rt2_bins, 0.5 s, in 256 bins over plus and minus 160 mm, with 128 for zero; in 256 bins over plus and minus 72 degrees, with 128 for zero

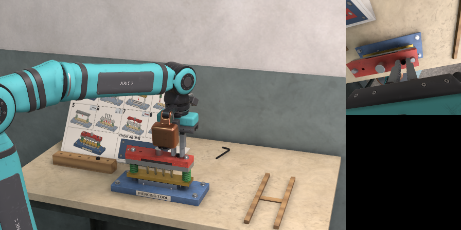R 480 -207 138, 0 0 -100, 6 -100 0, 15. Camera -814 -769 776, 86 38 -35, 40 -92 -1

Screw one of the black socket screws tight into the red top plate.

0 129 127 133 128 128 186 219
